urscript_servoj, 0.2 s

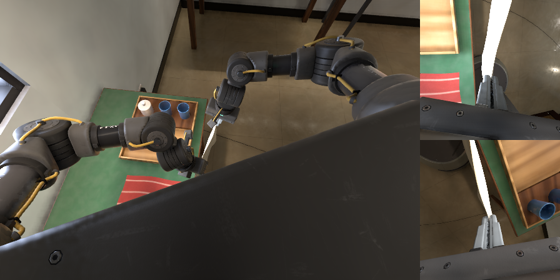R joints 58 33 -88 99 -66 -31 5, 461 -179 168, 12 14 -98, 62 77 18, 2. L joints 57 3 -101 104 -68 -38 142, 306 -45 170, 1 -26 -97, -64 -74 19, 2. Torso joints 910. Base. Head -20 66. Camera 106 -20 862, 38 -14 -91, -34 -94 0
servoj([1.0047, 0.5733, -1.5294, 1.7269, -1.1510, -0.5337, 0.0905]) # right
rq_move(250) # right
servoj([0.9898, 0.0594, -1.7627, 1.8127, -1.1855, -0.6602, 2.4701]) # left
rq_move(250) # left
set_torso([0.910])
set_base([0.000, 0.000, 0.0000])
set_head([-0.3481, 1.1520])

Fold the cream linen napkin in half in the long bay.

servoj([1.0042, 0.5678, -1.5258, 1.7204, -1.1557, -0.5335, 0.1127]) # right
rq_move(245) # right
servoj([0.9976, 0.0671, -1.7645, 1.8122, -1.1859, -0.6532, 2.4479]) # left
rq_move(243) # left
set_base([0.000, 0.000, -0.0004])
set_head([-0.3467, 1.1508])
